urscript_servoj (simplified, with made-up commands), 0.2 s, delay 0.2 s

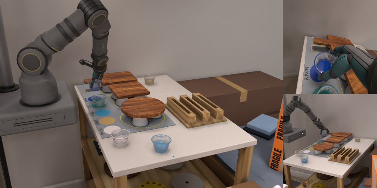R joints 16 49 52 124 2 -2 -31, 330 312 92, -29 22 -93, 60 80 0, 59, tips 13 1 105, 20 73 105, 5 72 104. Torso joints 590. Base. Camera 53 -1080 616, 33 86 -38, 94 -35 0
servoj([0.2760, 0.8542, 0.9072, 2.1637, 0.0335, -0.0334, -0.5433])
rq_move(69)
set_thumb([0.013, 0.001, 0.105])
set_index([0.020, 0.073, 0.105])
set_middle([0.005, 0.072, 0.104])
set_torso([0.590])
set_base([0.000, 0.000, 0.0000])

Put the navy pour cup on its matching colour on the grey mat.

servoj([0.1658, 1.0267, 0.7977, 2.0931, -0.0173, -0.1475, -0.5811])
rq_move(115)
set_thumb([0.014, 0.006, 0.105])
set_index([0.020, 0.068, 0.105])
set_base([0.000, 0.000, 0.0001])
